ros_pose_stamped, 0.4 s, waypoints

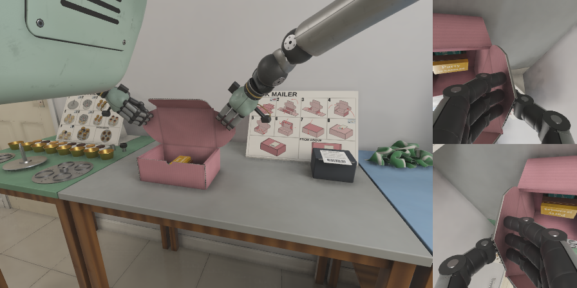R 588 -147 976, 50 58 -65, -87 33 -38, 0, tips 0 -10 145, 23 7 146, 0 7 146, -23 7 147. L 617 158 975, 39 -66 -65, 91 17 37, 0, tips 0 10 145, 23 -7 147, 0 -7 146, -23 -7 147. Base. Camera -110 -255 1121, 93 19 -31, 20 -98 -2
right_pose: {position: {x: 0.5877, y: -0.1471, z: 0.9765}, orientation: {x: -0.576, y: 0.701, z: 0.071, w: 0.415}}
right_gripper: {position: 0.0000}
right_thumb: {thumb_x: 0.0000, thumb_y: -0.0100, thumb_z: 0.1448}
right_index: {index_x: 0.0230, index_y: 0.0072, index_z: 0.1465}
right_middle: {middle_x: 0.0000, middle_y: 0.0071, middle_z: 0.1458}
right_ring: {ring_x: -0.0230, ring_y: 0.0067, ring_z: 0.1467}
left_pose: {position: {x: 0.6175, y: 0.1583, z: 0.9753}, orientation: {x: 0.633, y: 0.650, z: -0.109, w: 0.405}}
left_gripper: {position: 0.0000}
left_thumb: {thumb_x: 0.0000, thumb_y: 0.0098, thumb_z: 0.1451}
left_index: {index_x: 0.0230, index_y: -0.0070, index_z: 0.1467}
left_middle: {middle_x: 0.0000, middle_y: -0.0074, middle_z: 0.1461}
left_ring: {ring_x: -0.0230, ring_y: -0.0075, ring_z: 0.1468}
base: {forward: 0.0000, left: 0.0000, turn_left: 0.000}

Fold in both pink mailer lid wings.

right_pose: {position: {x: 0.5744, y: -0.1398, z: 0.9761}, orientation: {x: -0.438, y: 0.808, z: 0.097, w: 0.383}}
right_gripper: {position: 0.0006}
right_thumb: {thumb_x: 0.0000, thumb_y: 0.0050, thumb_z: 0.1373}
right_index: {index_x: 0.0230, index_y: -0.0012, index_z: 0.1428}
right_middle: {middle_x: 0.0000, middle_y: 0.0011, middle_z: 0.1429}
right_ring: {ring_x: -0.0230, ring_y: -0.0016, ring_z: 0.1429}
left_pose: {position: {x: 0.6041, y: 0.1539, z: 0.9750}, orientation: {x: 0.509, y: 0.764, z: -0.135, w: 0.373}}
left_thumb: {thumb_x: 0.0000, thumb_y: -0.0050, thumb_z: 0.1379}
left_index: {index_x: 0.0230, index_y: 0.0025, index_z: 0.1427}
left_middle: {middle_x: 0.0000, middle_y: -0.0007, middle_z: 0.1432}
left_ring: {ring_x: -0.0230, ring_y: 0.0007, ring_z: 0.1435}
